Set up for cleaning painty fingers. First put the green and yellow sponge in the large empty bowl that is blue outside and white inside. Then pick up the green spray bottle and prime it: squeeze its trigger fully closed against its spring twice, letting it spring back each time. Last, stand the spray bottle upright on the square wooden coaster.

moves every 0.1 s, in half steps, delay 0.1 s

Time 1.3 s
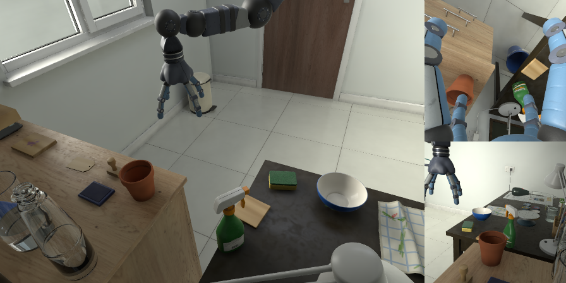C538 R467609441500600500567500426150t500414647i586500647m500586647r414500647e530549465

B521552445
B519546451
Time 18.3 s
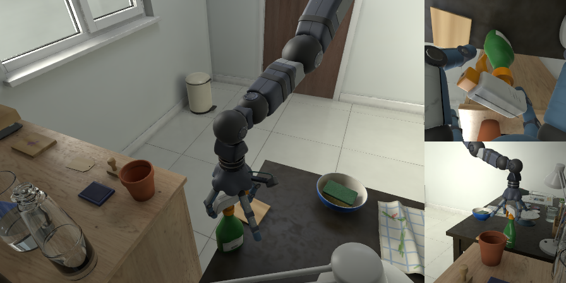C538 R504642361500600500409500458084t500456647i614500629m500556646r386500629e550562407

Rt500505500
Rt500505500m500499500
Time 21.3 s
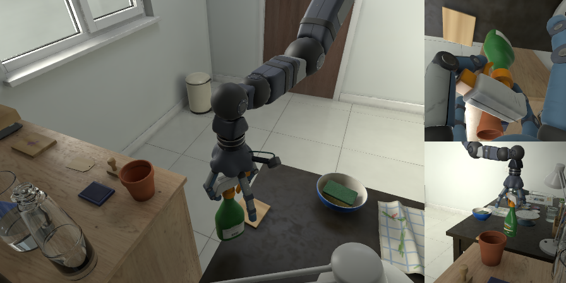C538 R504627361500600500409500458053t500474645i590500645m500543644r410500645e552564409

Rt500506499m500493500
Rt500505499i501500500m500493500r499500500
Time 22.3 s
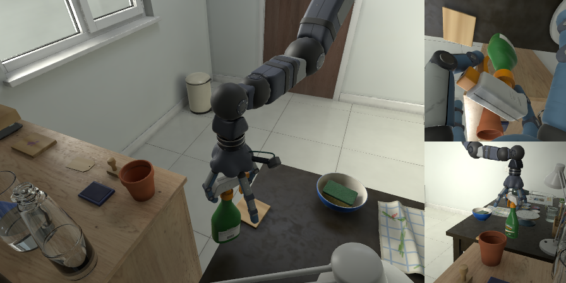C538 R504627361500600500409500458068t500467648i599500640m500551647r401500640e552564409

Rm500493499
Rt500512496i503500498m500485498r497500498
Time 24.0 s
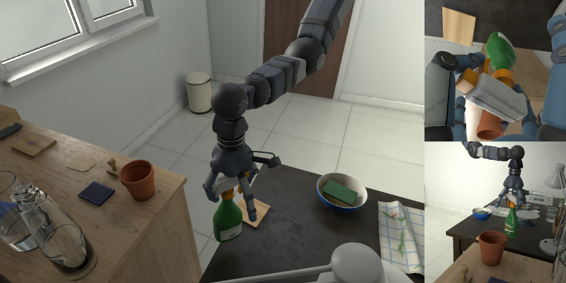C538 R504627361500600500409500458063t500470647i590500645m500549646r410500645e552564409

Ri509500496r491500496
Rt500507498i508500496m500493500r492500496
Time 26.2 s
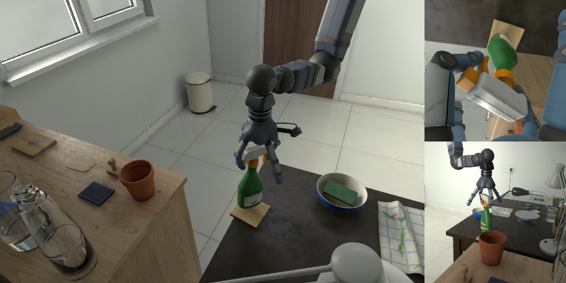C538 R524633394500600500409500458067t500468648i600500640m500551647r400500640e575584436

hold
R497498499
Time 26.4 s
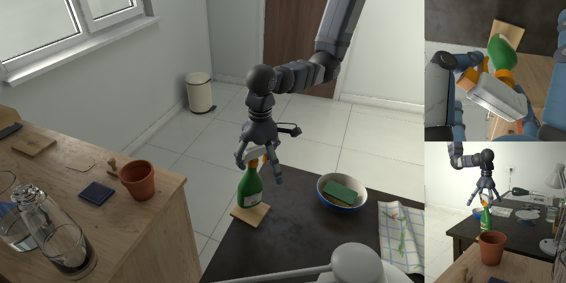C538 R524633394500600500409500458067t500468648i600500640m500551647r400500640e575584436

hold
hold
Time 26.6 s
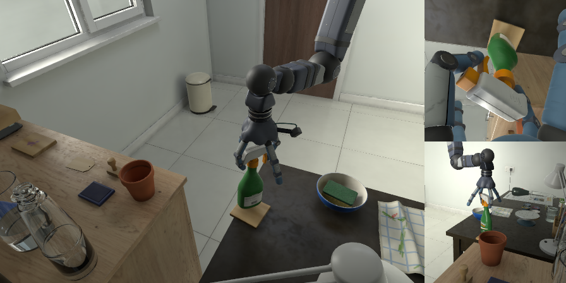C538 R524633394500600500409500458067t500468648i600500640m500551647r400500640e575584435

hold
R505504491
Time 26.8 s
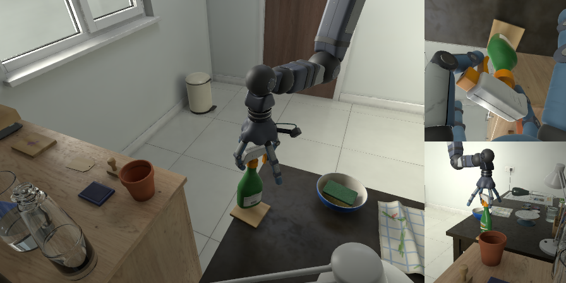C538 R524633394500600500409500458067t500468648i600500640m500551647r400500640e575584435

R511514486
R510518489
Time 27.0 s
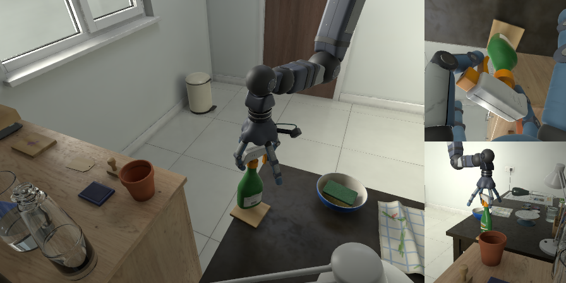C538 R524633394500600500409500458068t500468648i600500640m500551647r400500640e575584435

R504516494
R499514498
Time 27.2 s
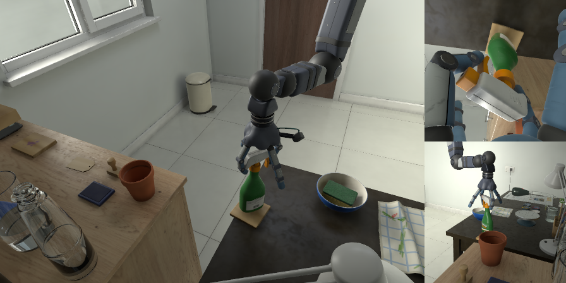C538 R526636392500600500409500458067t500468648i600500640m500551647r400500640e576584435

R500514500
hold
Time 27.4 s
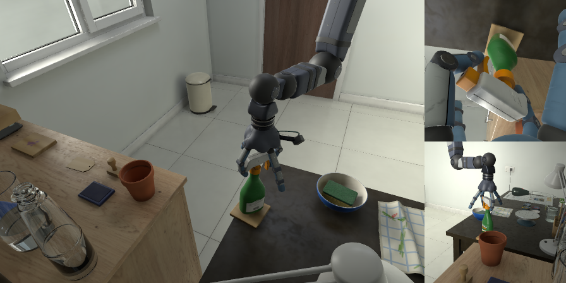C538 R526638392500600500409500458068t500468648i600500640m500551647r400500640e576584435

R500500500
hold
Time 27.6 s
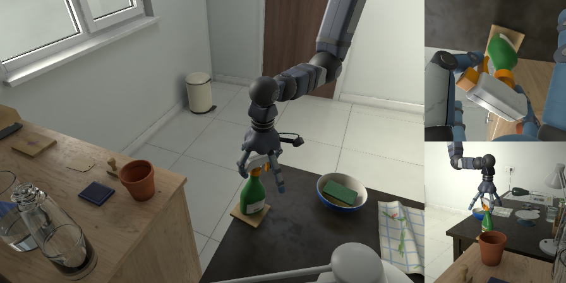C538 R526639392500600500409500458067t500468648i600500640m500551647r400500640e576584436

hold
R497500499t500507497m500492499
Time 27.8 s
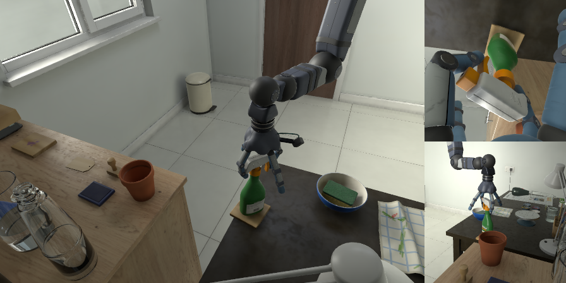C538 R526639392500600500409500458067t500468648i600500640m500551647r400500640e576584436

Rt500503499m500497500
R497498497t500499500m500501500
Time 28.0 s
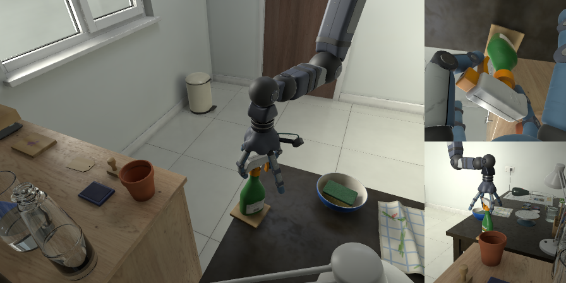C538 R526639392500600500409500458067t500468648i600500640m500551647r400500640e576584436

R497498497
R494500496t500499500m500501500
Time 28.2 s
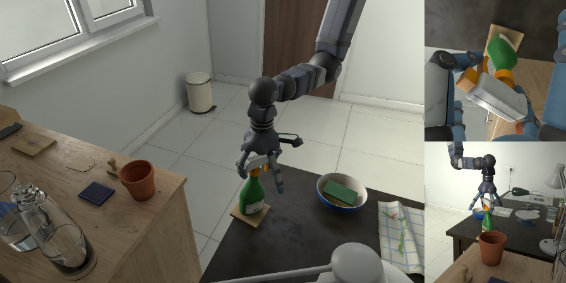C538 R525639392500600500409500458070t500466648i600500640m500552647r400500640e576584435

R491500495
R490498493t500497500m500503500
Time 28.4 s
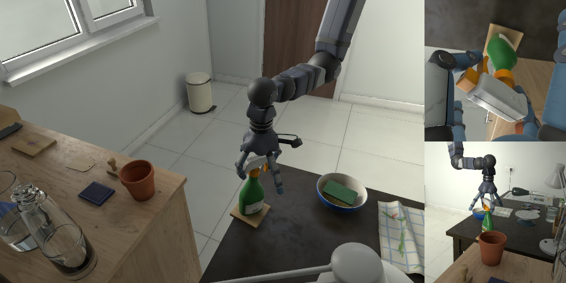C538 R525639391500600500409500458072t500465648i600500640m500553647r400500640e575584435

R488498492t500492499i505500497m500506500r495500497
R488500492t500485498i510500493m500511500r490500493
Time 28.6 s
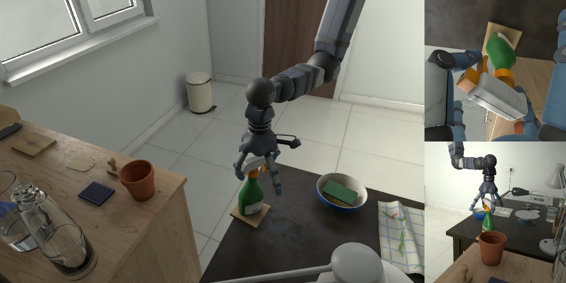C538 R523639390500600500409500458075t500464648i600500640m500555647r400500640e574583434

R488500492t500483498i511500492m500514499r489500492
R491500495t500483499i509500493m500514499r491500493
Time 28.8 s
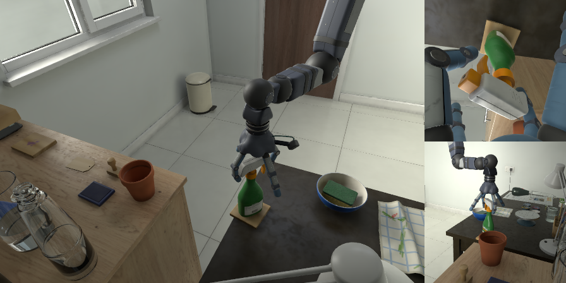C538 R522639390500600500409500458090t500455647i606500637m500561647r394500637e573583433

Rt500486500i506500495m500511500r494500495
R500500500t500488500i504500496m500509500r496500496
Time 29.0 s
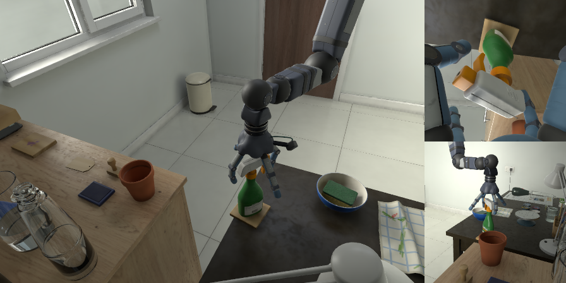C538 R521639389500600500409500458109t500444646i611500632m500570646r389500632e572583432

Rt500492500
Ri502500498m500502500r498500498
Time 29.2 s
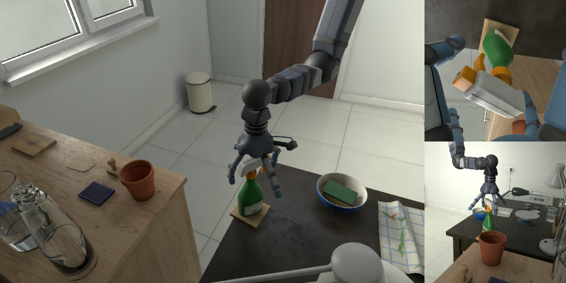C538 R521639389500600500409500458122t500437647i613500631m500575647r387500631e572583432

Rt500498500m500499500
Rm500498500
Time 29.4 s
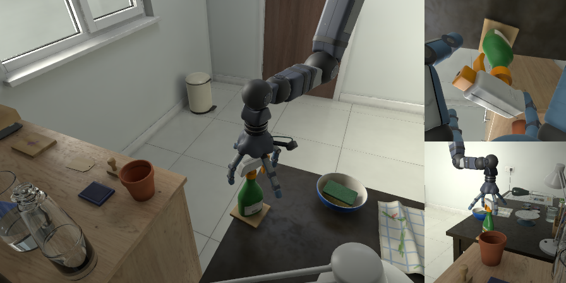C538 R521639389500600500409500458125t500435647i614500629m500576647r386500629e572583432

R503500501m500497500
Rm500497500
Rm500497500
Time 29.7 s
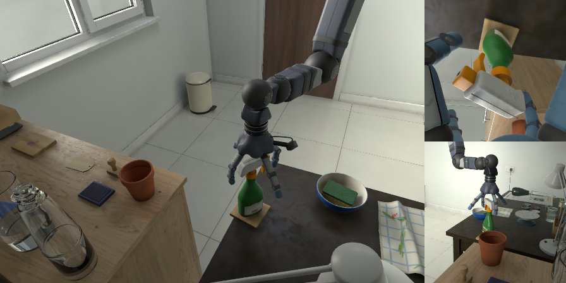C538 R521639389500600500409500458124t500434647i615500629m500574647r385500629e572583433

Rm500497500
Rm500497500
R500498500m500497500
R500488500m500497500e499488498
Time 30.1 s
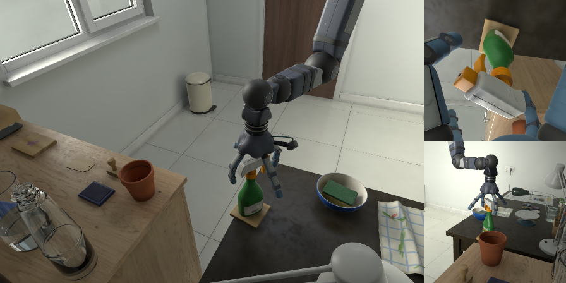C538 R522639389500600500409500458121t500434647i615500629m500571647r385500629e572583433

R500476500m500497500e499474498
R499462498m500497500e499462498
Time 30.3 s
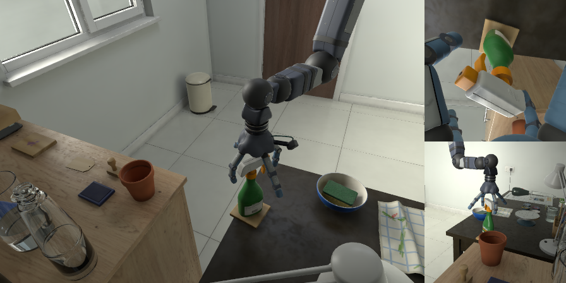C538 R522638389500600500409500458119t500434647i615500629m500569647r385500629e572582433

R500452500e497458499
R500450500e497458499
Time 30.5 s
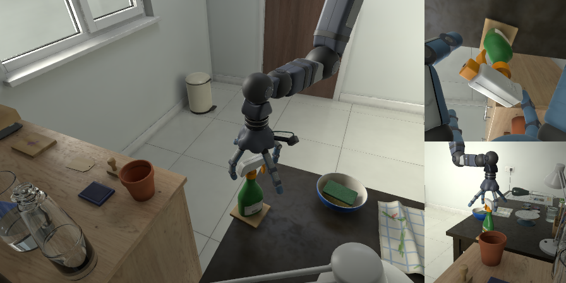C538 R522634389500600500409500458118t500434647i615500629m500568646r385500629e572578432

R501456502e499460498
R500460500e499460498
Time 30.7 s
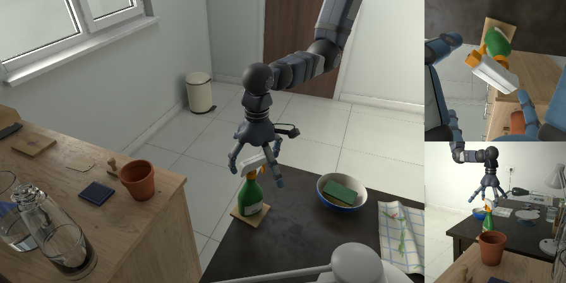C538 R521628389500600500409500458117t500434647i615500629m500567646r385500629e572573432

R500460500e499460498
R500462500e499460498
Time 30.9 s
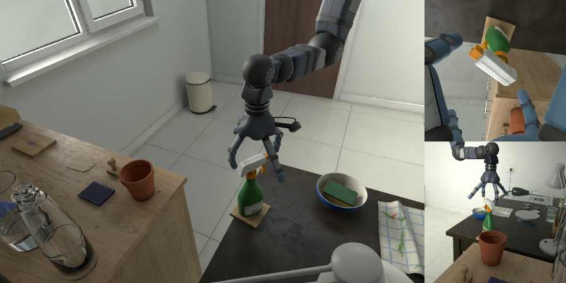C538 R521624389500600500409500458117t500434647i615500629m500567646r385500629e572569432

R500462500e500460500
R500460500e500460500
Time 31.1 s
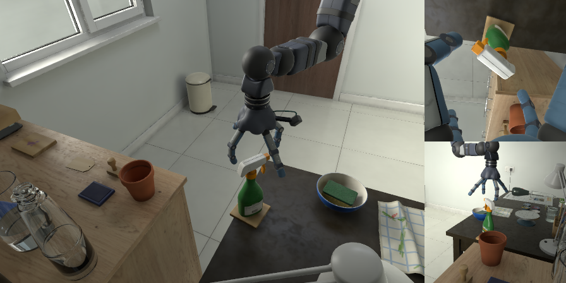C538 R521619389500600500409500458117t500434647i615500629m500567646r385500629e572564432

R500460500e500460500
R500468500e500460500
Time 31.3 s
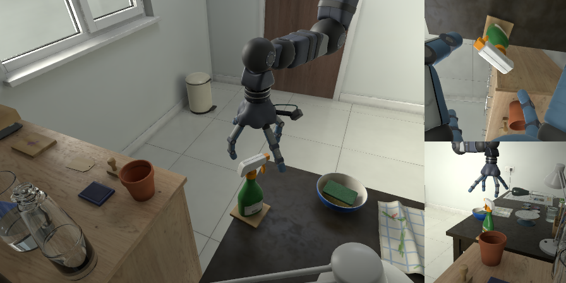C538 R521615389500600500409500458117t500434647i615500629m500567646r385500629e572560432

R500482500e500468500
hold
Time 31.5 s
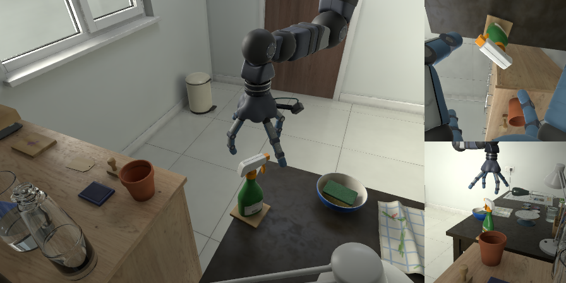C538 R521611389500600500409500458117t500434647i615500629m500567646r385500629e572555432

hold
R500500500
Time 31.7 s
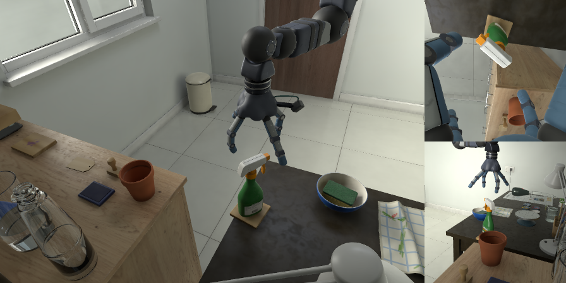C538 R521610389500600500409500458117t500434647i615500629m500567646r385500629e572553432

hold
hold
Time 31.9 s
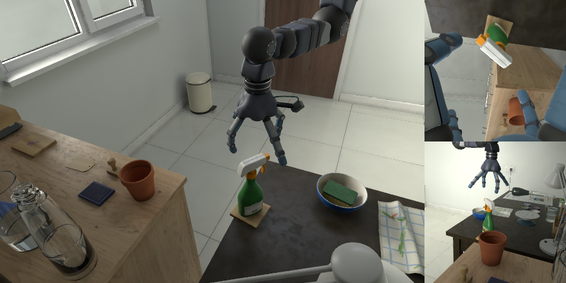C538 R521610389500600500409500458117t500434647i615500629m500567646r385500629e572554433

hold
hold
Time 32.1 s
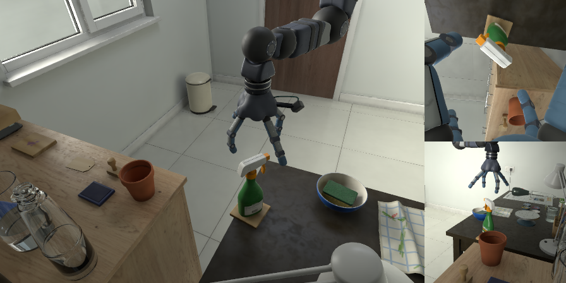C538 R521610389500600500409500458117t500434647i615500629m500567646r385500629e572554433

hold
hold
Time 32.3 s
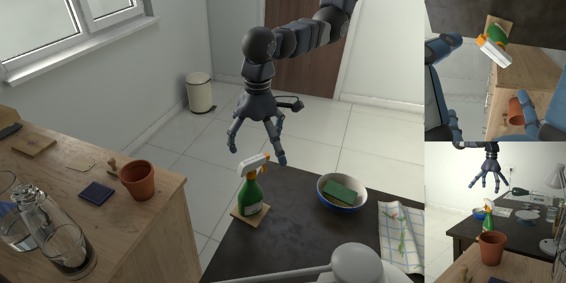C538 R521610389500600500409500458117t500434647i615500629m500567646r385500629e572554433

hold
hold
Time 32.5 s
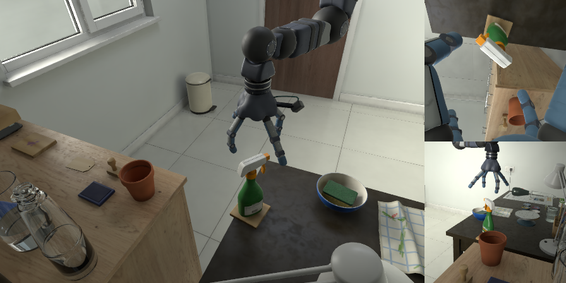C538 R521610389500600500409500458117t500434647i615500629m500567646r385500629e572554433

done
